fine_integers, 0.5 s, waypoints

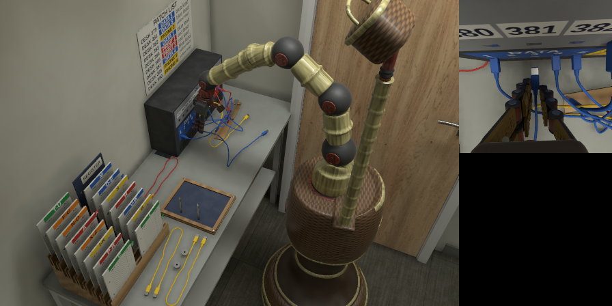R 636 -201 919, 18 -4 -98, -21 -98 0, 13. Camera 166 1292 2308, 15 -69 -71, -98 -22 0
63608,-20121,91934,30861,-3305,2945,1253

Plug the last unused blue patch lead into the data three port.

64092,-20201,91576,30679,-3411,3060,0
